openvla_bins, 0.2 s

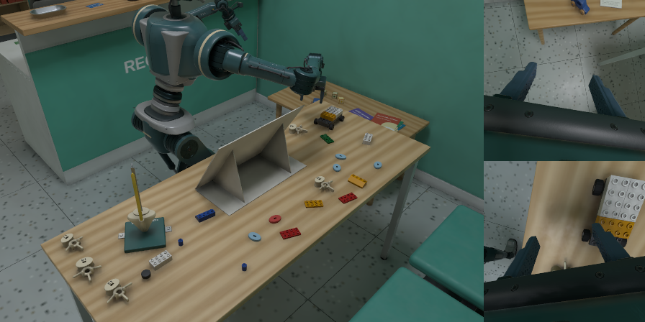R 320 -286 1898, 6 66 74, 96 18 -23, 78. L 0 -674 2212, 49 57 66, 37 55 -75, 78. Base. Camera 1006, 0 -80 -59

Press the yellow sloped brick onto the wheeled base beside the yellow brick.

136 150 98 132 136 131 182 128 128 128 128 128 128 182 128 128 128
